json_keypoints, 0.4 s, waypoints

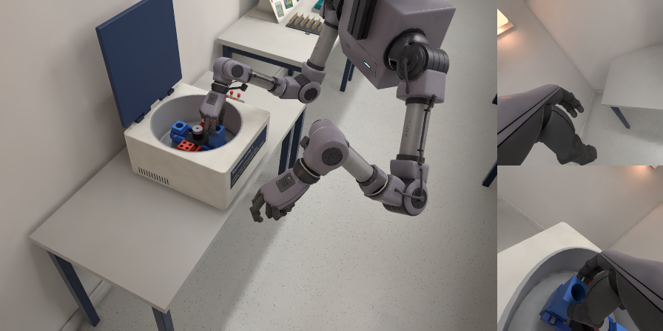R 500 -165 204, -1 1 -100, 71 71 0, 42, tips 15 18 124, 23 75 125, 5 75 125, -12 42 56, -28 40 51. L 505 400 401, 0 1 -100, -100 0 0, 62, tips 15 -8 125, 24 -85 125, 5 -85 126, -11 -40 66, -27 -38 59. Base. Camera 785 957 1183, -25 -66 -71, -95 31 4
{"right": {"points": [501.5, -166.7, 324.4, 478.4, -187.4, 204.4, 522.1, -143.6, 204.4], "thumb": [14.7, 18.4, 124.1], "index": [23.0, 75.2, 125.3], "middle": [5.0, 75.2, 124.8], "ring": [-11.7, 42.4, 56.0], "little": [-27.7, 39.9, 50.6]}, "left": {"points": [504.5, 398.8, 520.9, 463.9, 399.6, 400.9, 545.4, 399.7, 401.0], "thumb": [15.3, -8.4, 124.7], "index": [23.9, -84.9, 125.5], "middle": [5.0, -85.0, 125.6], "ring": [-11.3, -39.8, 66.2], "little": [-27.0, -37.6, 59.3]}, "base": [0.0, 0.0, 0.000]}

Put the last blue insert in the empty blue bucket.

{"right": {"points": [495.2, -166.4, 296.1, 477.1, -181.9, 176.1, 510.0, -148.6, 176.0], "thumb": [20.7, 66.0, 103.9], "index": [21.1, 49.3, 118.1], "middle": [5.0, 51.5, 115.8], "ring": [-11.6, 42.5, 55.9], "little": [-27.3, 39.2, 51.1]}, "left": {"points": [504.8, 398.4, 520.0, 463.6, 399.4, 400.1, 545.8, 399.8, 400.0], "thumb": [15.4, -8.3, 124.7], "index": [24.2, -85.2, 125.5], "middle": [5.0, -85.1, 125.7], "ring": [-11.5, -39.8, 65.5], "little": [-27.3, -37.7, 59.0]}, "base": [0.1, 0.3, 0.000]}
